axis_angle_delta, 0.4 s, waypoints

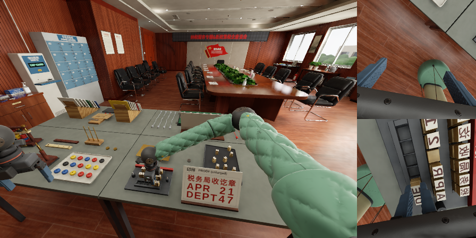R 640 -14 56, 0 0 -100, 91 -41 0, 15. L 594 432 293, 0 0 -100, 0 -100 0, 110. Camera 151 -22 735, 84 -25 -48, -28 -96 0

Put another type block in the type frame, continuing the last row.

right position: 0.0 0.0 -0.4; rotation: -0.40 -0.90 0.15 0.1; gripper: 3.0
left position: 0.0 0.0 0.0; rotation: 0.91 0.41 0.12 0.4
